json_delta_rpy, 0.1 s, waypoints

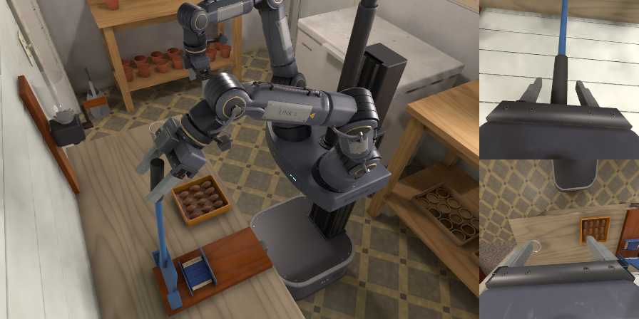R 420 -201 336, 0 0 -100, 0 100 0, 110. L 695 250 470, 76 0 -65, 0 100 0, 68. Camera 728 701 972, -31 -62 -72, -89 45 1

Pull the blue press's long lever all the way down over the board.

{"right": {"position": {"x": 0.1, "y": -0.2, "z": 0.1}}, "left": {"position": {"x": 2.3, "y": -0.9, "z": -0.4}, "rotation": {"roll": 0.0, "pitch": 0.4, "yaw": 0.0}, "grip": 0.25}}
